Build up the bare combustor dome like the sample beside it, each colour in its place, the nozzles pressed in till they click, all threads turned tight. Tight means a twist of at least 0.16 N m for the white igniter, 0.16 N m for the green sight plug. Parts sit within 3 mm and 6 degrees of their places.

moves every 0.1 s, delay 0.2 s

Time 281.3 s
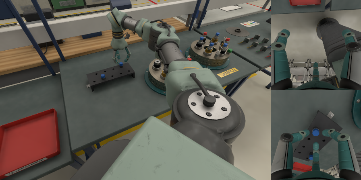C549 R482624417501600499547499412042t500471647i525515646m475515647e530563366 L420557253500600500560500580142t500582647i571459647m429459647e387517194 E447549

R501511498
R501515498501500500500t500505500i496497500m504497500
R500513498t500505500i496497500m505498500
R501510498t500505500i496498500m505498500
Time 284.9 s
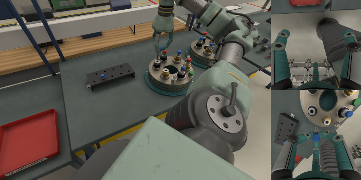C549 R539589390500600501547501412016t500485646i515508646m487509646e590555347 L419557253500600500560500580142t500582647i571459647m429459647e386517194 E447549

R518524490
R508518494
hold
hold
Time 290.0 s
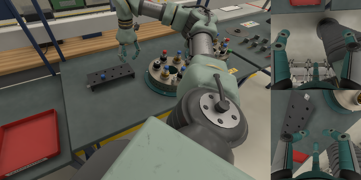C549 R489601388501600499547499412042t500471646i525514646m475514646e552551364 L420558253500600500560500580142t500582647i571459647m429459647e386517194 E447549

R438536500
R445538499
R454537499500500500500
R469532499
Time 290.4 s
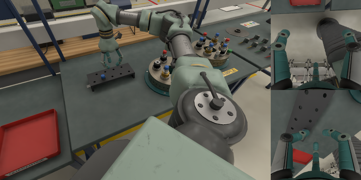C549 R468612388501600499547499412042t500471646i525514646m475514646e533556366 L420558253500600500560500580142t500582647i571459647m429459647e386517194 E447549

R482525499
R492515499
R497507498
hold
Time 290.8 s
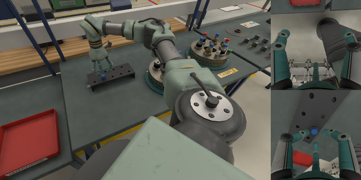C549 R458623388501600499547498412042t500471646i525514646m475514646e524561365 L420558253500600500560500580142t500582647i571459647m429459647e387517194 E447549

hold
hold
R501505499t500504500i497499500m503498500
R501511499m504498500
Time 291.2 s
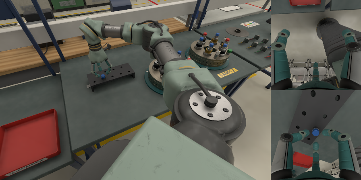C549 R457624388501600499547499412042t500471646i525514646m475514646e524562365 L420558253500600500560500580142t500582647i571459647m429459647e387517194 E447549

R501515499t500505500
R501514499501500501500t500504500i497498500m504498500
R501510498t500504500i497498500m504498500
R501507498t500504500m504498500
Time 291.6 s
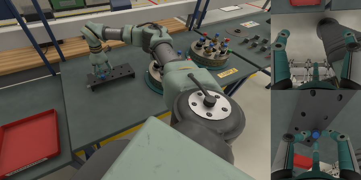C549 R458629388501600499547499412033t500477646i522513646m479512646e524564365 L420558253500600500560500580142t500582647i571459647m429459647e387517194 E447549

Rt500504500i497498500m504498500
R500500499501500500500t500504500i497498500m504498500
Rt500504500i497498500m504498500
Rt500499500i497498500m504497500
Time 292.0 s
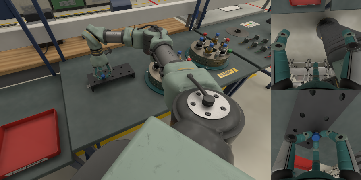C549 R458631388500600500547500412024t500481646i519511646m484510646e524565365 L420558253500600500560500580142t500582647i571459647m429459647e387517194 E447549

Rt500499500i497498501m499500500
Ri497498501
Rt500505498i495498498m506496497
Rt500515493i483491489m520488489
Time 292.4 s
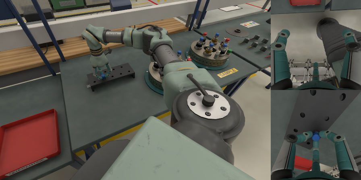C549 R458631389500600500547500412022t500481647i517509647m484510647e524565365 L420558253500600500560500580142t500582647i571459647m429459647e387517194 E447549

Rt500521489i476486483m527484483
R500497498t500523487i473485480m528484479
R501490498i474485481m528484480
R501483498
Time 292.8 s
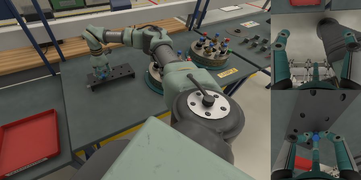C549 R458631388500600500547500412017t500483646i515508646m487508646e524565365 L420558253500600500560500580142t500582647i571459647m429459647e387517194 E447549

R501475498m527484480
R501470498
R501464499
R503459499t500525485i470484477m530482476
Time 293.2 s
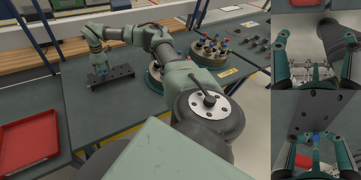C549 R458625388500600500547500412017t500484646i515508646m487508646e525562365 L420558253500600500560500580142t500582647i571459647m429459647e387517194 E447549

R510452501t500527483i467482474m533481472
R520446502t500530480i465480469m536479467
R532445505
R542448507
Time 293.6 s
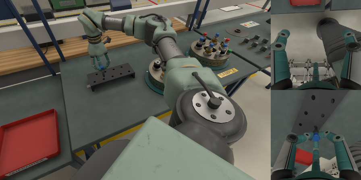C549 R460611389500600500547500412016t500484645i515508645m487508646e528554366 L420558253500600500560500580142t500582647i571459647m429459647e387517194 E447549

R550454508m536479468
R555460509
R559466510
R562471511
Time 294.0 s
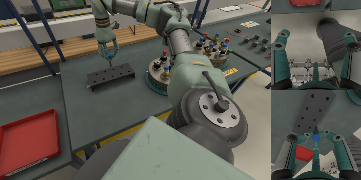C549 R475595392500600500547500412016t500484645i515508645m487508646e540546365 L420558253500600500560500580142t500582647i571459647m429459647e386517194 E447549

R563476511
R564480512
R565484512
R566488512
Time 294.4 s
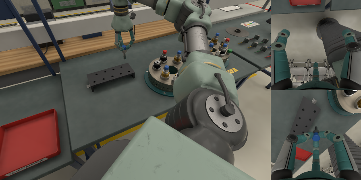C549 R495587397500600500547500412016t500484645i515508645m487508646e556544363 L420558253500600500560500580142t500582647i571459647m429459647e386517194 E447549

R567494512
R567499512
R565508512
R561515511
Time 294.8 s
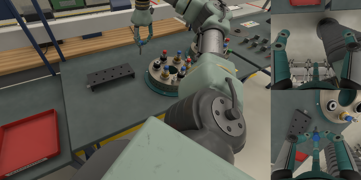C549 R517585401500600500547500412016t500484645i515508645m487508646e570546358 L420558253500600500560500580142t500582647i571459647m429459647e386517194 E447549

R551525509
R538530506
R523529503
R511523500500500500500
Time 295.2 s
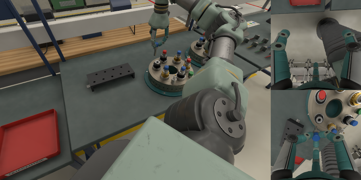C549 R534592405500600500547500412016t500484645i515508645m487508646e580551354 L419558253500600500560500580142t500582647i571459647m429459647e386517194 E447549

R504514499
hold
hold
hold
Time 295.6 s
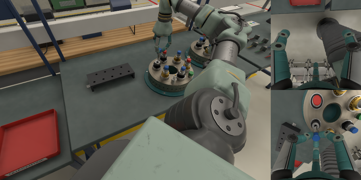C549 R537599406500600500547500412016t500484645i515508645m487508646e582553352 L419558253500600500560500580142t500582647i571459647m429459647e386517194 E447549

Rt501529481i465481470m536479467
hold
R500499498
R498500498
R498502498
R498505498
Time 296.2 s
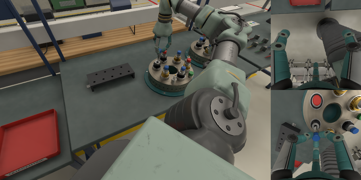C549 R537600406500600500547500412016t500484645i515508645m487508645e582553352 L419558253500600500560500580142t500582647i571459647m429459647e386517194 E447549

R500509498
R500512498
R501514498
R500515498
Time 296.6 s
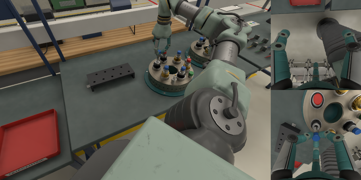C549 R537603406500600500547500412016t500484645i515508645m487508645e582554352 L419558253500600500560500580142t500582647i571459647m429459647e386517194 E447549

R500515498
R500515498
R501516498
R501516499
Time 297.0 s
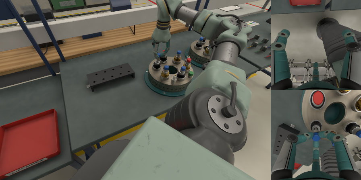C549 R537608406500600500547500412016t500485645i515508645m488508645e583554352 L419558253500600500560500580142t500582647i571459647m429459647e386517194 E447549

R502519499500500500500t501529481i466481472
R503519500i465480470
R503516500
R503513500
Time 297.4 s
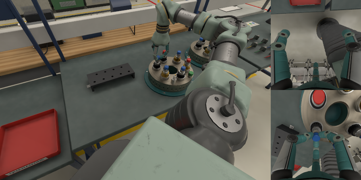C549 R537612406500600501547501412016t500485645i515508645m488508645e583555353 L420558253500600500560500580142t500582647i571459647m429459647e386517195 E447549

R502510499
hold
hold
hold
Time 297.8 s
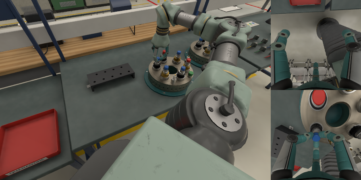C549 R537613407499600501547502412016t500485645i515508645m488508645e583555353 L419558254500600500560500580142t500582647i571459647m429459647e386517196 E447549

R501504499t500523487i471484480m528483479
R500500498t500508497i489494495m511493495
R500499498t500499500i500500501m499500500
R500498498t500498500i501501500m499501500
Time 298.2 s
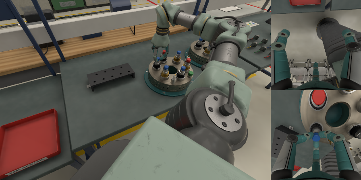C549 R537613407499600501547501412017t500484645i516508645m488509645e583555353 L419558254500600500560500580142t500582647i571459647m429459647e386517195 E447549

R500492498t500497500i502501500m498501500
R501482497t500496500i502501500m497501500
R504466495500500499500t500487500i511507500m486507500
R511454492t500482501i516510500m482509501
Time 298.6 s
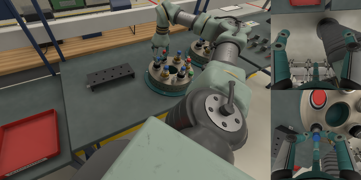C549 R537611406500600500547500412023t500481645i519510646m485510646e583555352 L419558253500600500560500580142t500582647i571459647m429459647e386517194 E447549

R523449486i512508500
R536451479
R547458473t500497500
R554466469
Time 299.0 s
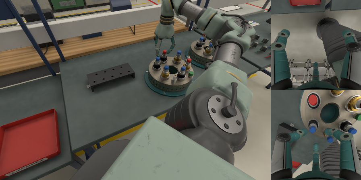C549 R543597402501600500548500412058t500463646i532518646m469519647e587555349 L420558253500600500560500580142t500582647i571459647m429459647e386517194 E447549

R558474466499500500500e536501469 Le500501502
R560480465e539493463 Le500501502
R561484464e540485457 Le500501502
R562486464e539480453
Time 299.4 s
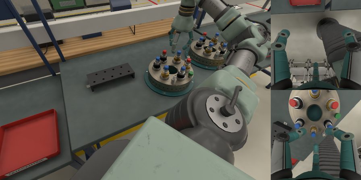C549 R561587392500600500547500412060t500462646i533519646m467519647e598556339 L419558253500600500560500580142t500582647i571459647m429459647e386517194 E447549

R562489464e537476449
R562491465e533475448
R558494467e527475451
R551495471e521479456
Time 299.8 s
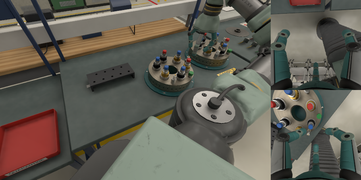C549 R581584381500600500548499412060t500462646i533519646m467519647e611549323 L419558253500600500560500580142t500582647i571459647m429459647e386517194 E447549

R540497477e514486468
R528498483
R516498490500500499500
R508499494
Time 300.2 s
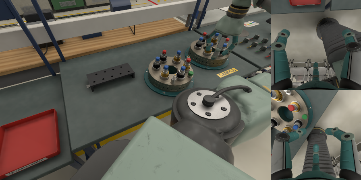C549 R596583374500600500548500412060t500462646i533519646m467519647e617544310 L419558253500600500560500580142t500582647i571459647m429459647e385517195 E447549

hold
hold
hold
hold
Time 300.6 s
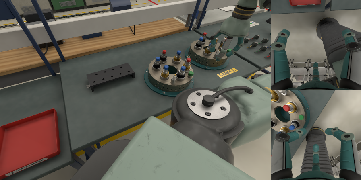C549 R598583373501600499548499412060t500462646i533519646m467519647e618543308 L419558253500600500560500580142t500582647i571459647m429459647e386517194 E447549

hold
hold
hold
hold
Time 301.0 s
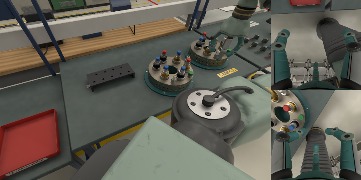C549 R598583373501600499548499412060t500462646i533519646m467519647e618543308 L419558253500600500560500580142t500582647i571459647m429459647e385517194 E447549

hold
hold
hold
hold
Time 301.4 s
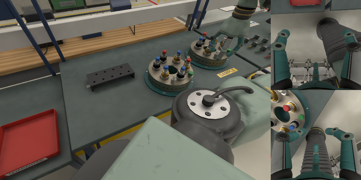C549 R598583373501600499548499412060t500462646i533519646m467519647e618543308 L419558253500600500560500580142t500582647i571459647m429459647e385517194 E447549

done
